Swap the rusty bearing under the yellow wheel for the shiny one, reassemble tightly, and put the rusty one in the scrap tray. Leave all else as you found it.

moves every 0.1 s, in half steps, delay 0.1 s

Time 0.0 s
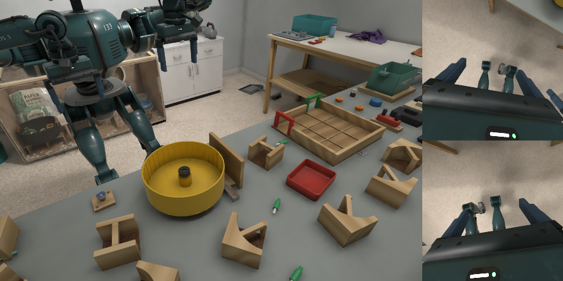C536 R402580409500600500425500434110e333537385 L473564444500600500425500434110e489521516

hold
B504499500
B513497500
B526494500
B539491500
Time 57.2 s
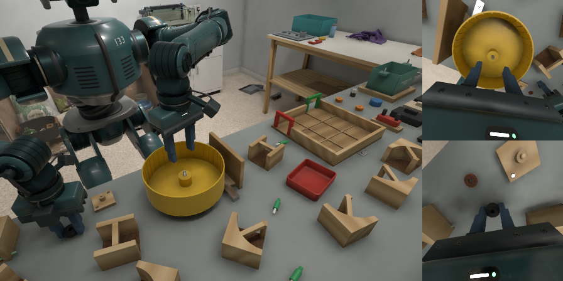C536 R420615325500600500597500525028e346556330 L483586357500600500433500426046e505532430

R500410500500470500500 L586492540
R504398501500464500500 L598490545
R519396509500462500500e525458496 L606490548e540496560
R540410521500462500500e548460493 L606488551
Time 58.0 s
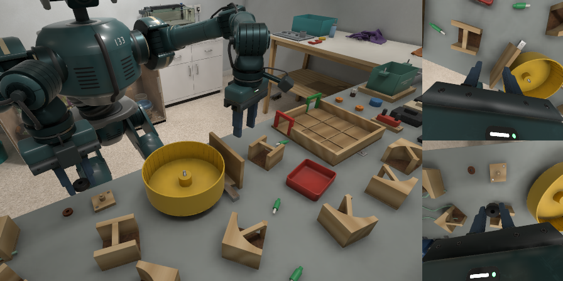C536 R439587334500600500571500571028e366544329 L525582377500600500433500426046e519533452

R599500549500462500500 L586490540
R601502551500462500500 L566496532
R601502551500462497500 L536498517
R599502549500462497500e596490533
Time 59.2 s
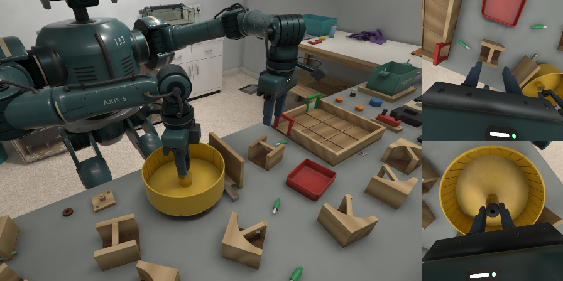C536 R482598356501600500513500599028e409549342 L540580384500600500433500426046e521534456

hold
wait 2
R500504500
R500508500
R500510500
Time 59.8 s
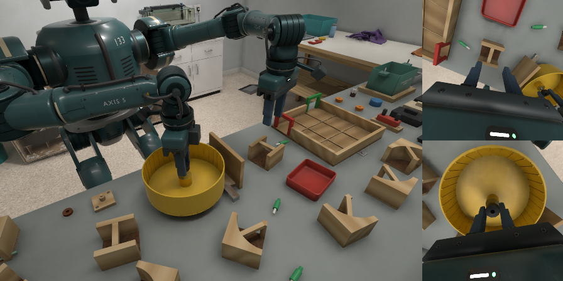C536 R482599356501600500514500599028e409549342 L540580384500600500433500426046e521534456

R500510500
R500510500
R500510500
hold
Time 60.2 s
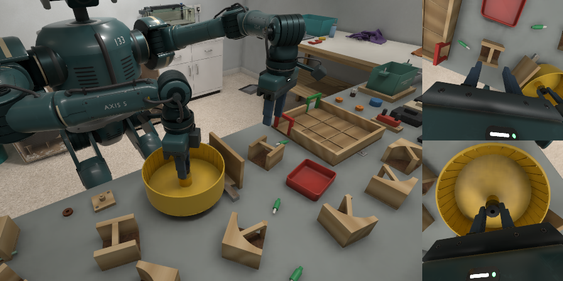C536 R482601356501600500514500599028e409550342 L540580384500600500433500426046e521534456

hold
hold
R499504501500546500500e500494500
R499504501500592500500
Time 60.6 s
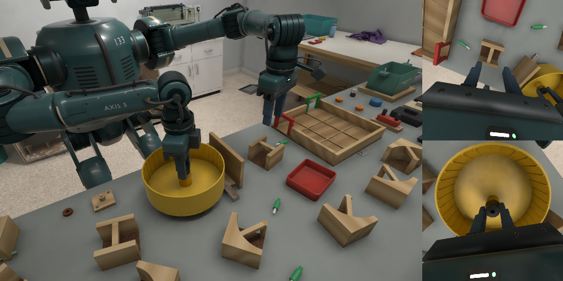C536 R482601356501600500525500597028e409550342 L540580384500600500433500426046e521534456

R499504501500612500500
R499504501500612500500
R499504501500612500500e501494501
R500504500501612499500
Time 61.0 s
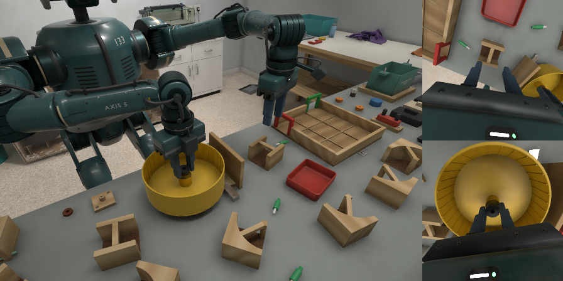C536 R482601356500600500587500549028e409550342 L540580384500600500433500426046e521534456

R500504500501610499500
R500502500501610499500
R501502501501612499500
R501502501500612497500e499498499
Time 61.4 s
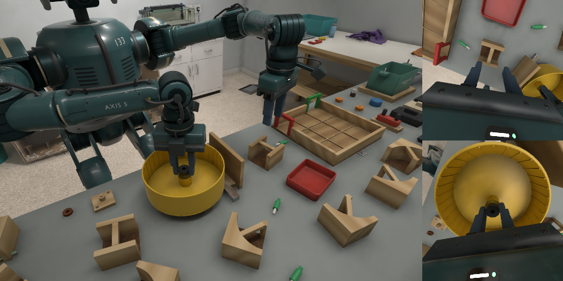C536 R482601356500600500596500472028e409550342 L540580384500600500433500426046e521534456

R500502500500610497500
R500502500500612497500e499494499
R500502500499610499500
R500502500499610499500
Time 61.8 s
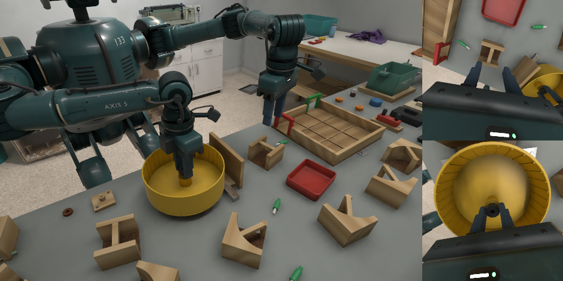C536 R482601356500600500546500411028e409549342 L540581384500600500433500426046e521534456

R500502500500610497500e499496499
R500502500499612499500
R500502500499612499500
R500502500499610499500
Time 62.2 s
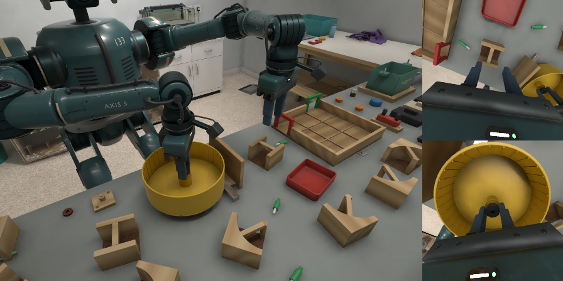C536 R482601356500600500477500403028e409548342 L540580384500600500433500426046e521534456

R500502500499608499500e500494500
R500502500499612499500
R500502500499610499500
R500502500500610500500
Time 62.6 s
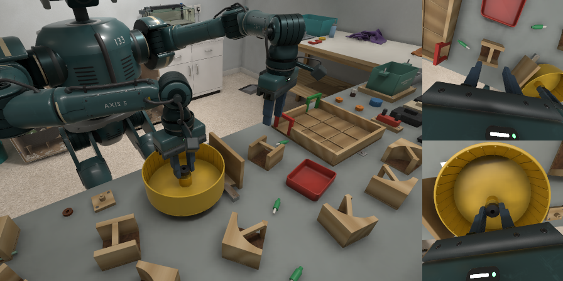C536 R482601356500600500415500448028e409548342 L540580384500600500433500426046e521534456

R500502500500612500500e497496500
R500502500499612499500
R500502500499610499500
R500502500501610499500e500494500
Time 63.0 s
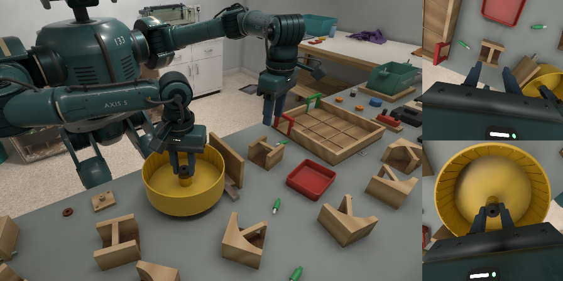C536 R482601356500600500406500534028e409548343 L540580384500600500433500426046e521534456

R500502500501612499500
R500502500499604499500
R500502500499566499500
hold
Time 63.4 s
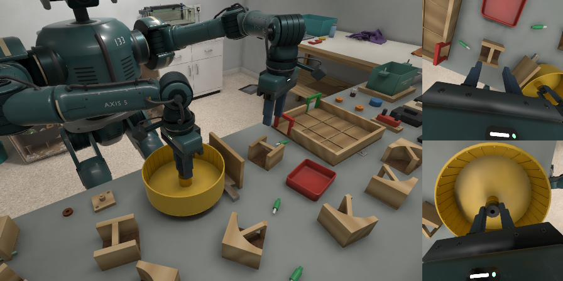C536 R482601356499600500449499586028e409547343 L540580384500600500433500426046e521534456

hold
hold
R500502500499454499510
R500502500500406500508
